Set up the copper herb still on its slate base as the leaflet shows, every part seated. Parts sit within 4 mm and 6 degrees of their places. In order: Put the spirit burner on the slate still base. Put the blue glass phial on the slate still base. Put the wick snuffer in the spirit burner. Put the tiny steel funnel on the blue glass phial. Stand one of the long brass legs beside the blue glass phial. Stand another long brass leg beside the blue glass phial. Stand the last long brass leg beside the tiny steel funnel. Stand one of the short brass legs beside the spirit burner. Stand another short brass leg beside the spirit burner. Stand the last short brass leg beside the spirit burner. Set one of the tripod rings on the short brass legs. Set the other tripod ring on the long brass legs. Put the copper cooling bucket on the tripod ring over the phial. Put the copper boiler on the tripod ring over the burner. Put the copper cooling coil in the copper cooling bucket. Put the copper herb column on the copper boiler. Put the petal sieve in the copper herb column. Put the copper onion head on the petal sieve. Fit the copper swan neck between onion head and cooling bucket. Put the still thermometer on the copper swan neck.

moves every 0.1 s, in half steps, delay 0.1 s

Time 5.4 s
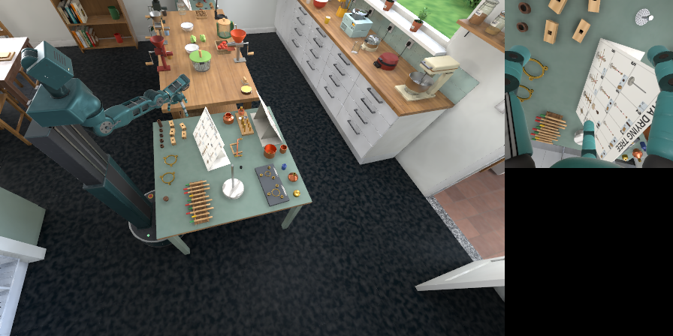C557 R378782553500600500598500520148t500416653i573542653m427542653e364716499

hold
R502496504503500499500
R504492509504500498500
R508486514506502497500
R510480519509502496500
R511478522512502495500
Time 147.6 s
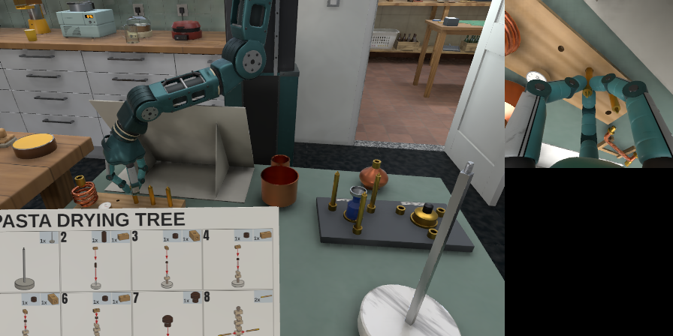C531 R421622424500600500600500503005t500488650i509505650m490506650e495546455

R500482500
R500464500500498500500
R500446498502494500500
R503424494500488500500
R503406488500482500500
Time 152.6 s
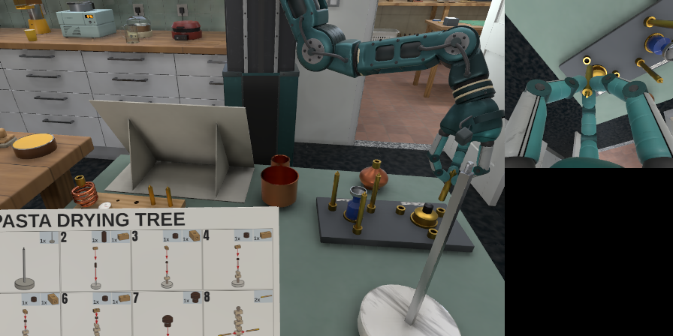C531 R600594387498600500458499591005t500488650i509505650m490506650e539537439

R511590515500480498500m525484479
R505568507500488498500m525484479
R502542502498494498500m525484479
R502518498498498498500m525484480
Rm525484480
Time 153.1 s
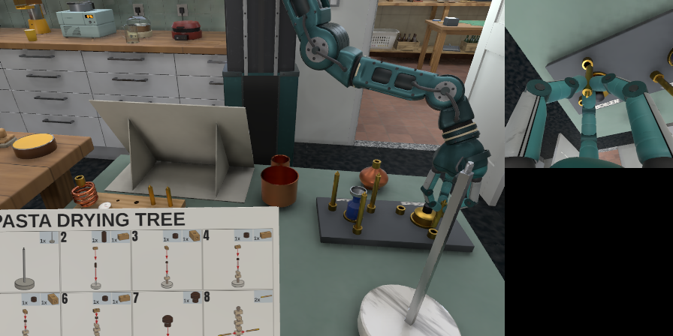C531 R603612390499600500447500585005t500488650i509505650m490506650e540537439

Rm525484479
Rm525483479
Rm525483479
Rm525483479
R500500500500500498500m525483479
R498504502499500494500m525483479
R498506502497500494500m525483479
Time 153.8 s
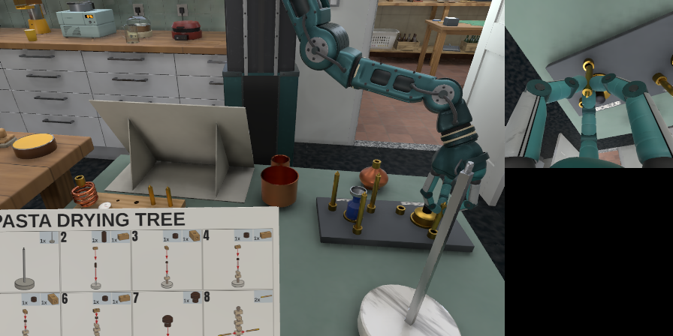C531 R603613390502600499447502585005t500488650i509505650m490506650e539537439

R498508502497500494500t500522486m525483479
R500510502499500494500m525483479
R498512500m525483479
R500512500m525483479
R500512500m525483479
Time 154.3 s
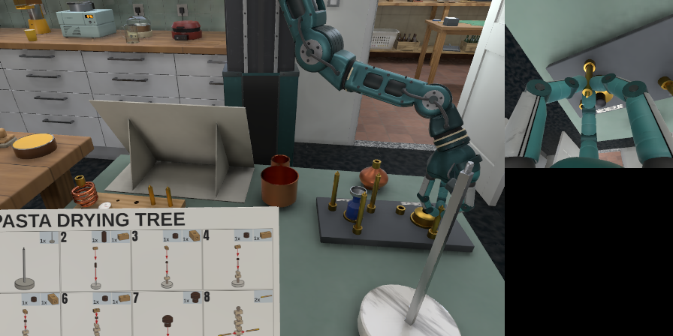C531 R603616390505600498447504585005t500488650i509505650m490506650e538538440

R500512500m525483479
R500512500m525483479
R500510500m525483479
R500510500m525483479
R500506500m525483479
